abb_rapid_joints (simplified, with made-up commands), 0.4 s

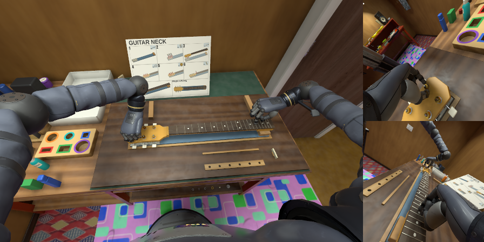R joints 43 61 -54 59 131 -86 -101, 468 -396 931, -7 34 -94, 9 94 33, 0, tips 21 44 80, 19 41 121, 6 43 75, -10 40 66, -22 39 60. L joints 79 17 -105 70 103 -103 -153, 481 136 923, 0 0 -100, 89 -45 0, 7, tips 14 -31 124, 16 -62 125, 6 -45 63, -10 -43 56, -22 -42 51. Torso joints 790. Base. Head -9 54. Camera 121 -11 1493, 58 -9 -81, -16 -99 0
T_ROB_R: MoveAbsJ [42.9,61.0,-54.2,58.9,131.5,-86.5,-101.4], v10, fine, tool0;
T_ROB_R: g_MoveTo 0.0;
T_ROB_R: Set_thumb [21.0,44.2,80.2];
T_ROB_R: Set_index [18.5,40.9,120.8];
T_ROB_R: Set_middle [5.8,43.2,74.5];
T_ROB_R: Set_ring [-10.0,40.2,66.0];
T_ROB_R: Set_little [-22.0,38.8,60.1];
T_ROB_L: MoveAbsJ [79.3,16.8,-105.0,69.9,103.0,-102.6,-153.0], v10, fine, tool0;
T_ROB_L: g_MoveTo 7.2;
T_ROB_L: Set_thumb [14.3,-31.4,123.7];
T_ROB_L: Set_index [15.7,-62.2,124.6];
T_ROB_L: Set_middle [6.3,-45.0,62.6];
T_ROB_L: Set_ring [-10.1,-43.3,55.8];
T_ROB_L: Set_little [-21.8,-41.7,51.1];
Set_torso [789.8];
Set_base [0.0,0.0,0.0];
Set_head [-9.0,54.0];

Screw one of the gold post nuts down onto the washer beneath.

T_ROB_R: MoveAbsJ [42.9,60.7,-54.3,58.4,131.3,-86.5,-101.6], v10, fine, tool0;
T_ROB_R: g_MoveTo 0.2;
T_ROB_R: Set_thumb [21.0,44.3,80.3];
T_ROB_R: Set_index [16.8,41.2,121.2];
T_ROB_R: Set_middle [5.8,43.1,74.6];
T_ROB_R: Set_ring [-10.0,40.2,65.9];
T_ROB_R: Set_little [-22.5,38.3,60.5];
T_ROB_L: MoveAbsJ [75.6,26.4,-97.7,69.8,115.7,-89.4,-119.2], v100, fine, tool0;
T_ROB_L: g_MoveTo 8.7;
T_ROB_L: Set_thumb [14.7,-30.3,124.1];
T_ROB_L: Set_index [15.2,-63.3,125.1];
T_ROB_L: Set_middle [6.3,-44.5,67.2];
T_ROB_L: Set_ring [-10.0,-42.1,60.0];
T_ROB_L: Set_little [-20.9,-39.6,54.2];
Set_torso [788.6];
